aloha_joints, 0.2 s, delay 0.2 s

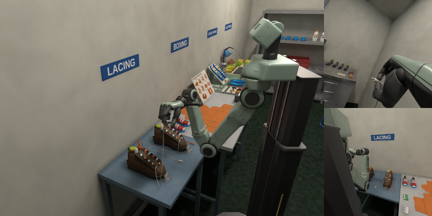R joints 21 22 141 71 -95 -2, 511 97 443, 31 63 -71, 60 46 66, 0, tips 22 44 128, 25 67 130, 8 54 76, -14 51 67. Torso joints 654. Base. Camera 508 1066 1002, 2 -90 -43, -100 -2 -1
[0.367, 0.386, 2.466, 1.241, -1.657, -0.037, 0.00, 0.022, 0.044, 0.128, 0.025, 0.067, 0.130, 0.008, 0.054, 0.076, -0.014, 0.051, 0.067, 0.654, 0.000, 0.000, 0.000]

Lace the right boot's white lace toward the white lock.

[0.456, 0.552, 2.470, 1.440, -1.553, 0.156, 0.00, 0.024, 0.057, 0.121, 0.028, 0.054, 0.122, 0.008, 0.054, 0.076, -0.014, 0.052, 0.068, 0.654, 0.000, 0.000, 0.000]
